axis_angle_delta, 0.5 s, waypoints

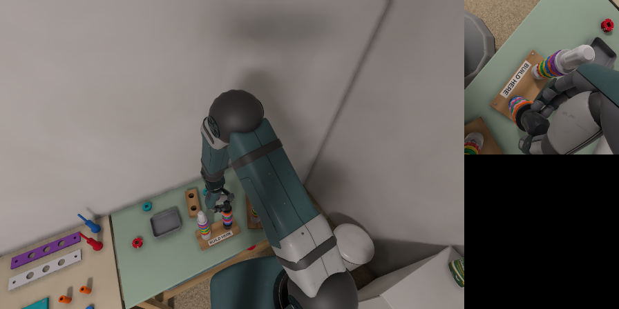R 433 138 240, 14 -59 -80, -19 77 -60, 34, tips 16 22 124, 24 69 125, 7 72 125. Base. Camera 15 165 1083, 62 -8 -78, -12 -99 0

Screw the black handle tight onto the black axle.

position: 0.4 -0.3 -0.1; rotation: 0.00 -0.01 -1.00 68.2; gripper: 1.9; thumb: 0.0 1.0 -0.2; index: -0.1 -0.3 -0.1; middle: 0.0 -0.7 -0.2
base: 0.0 0.0 0.0
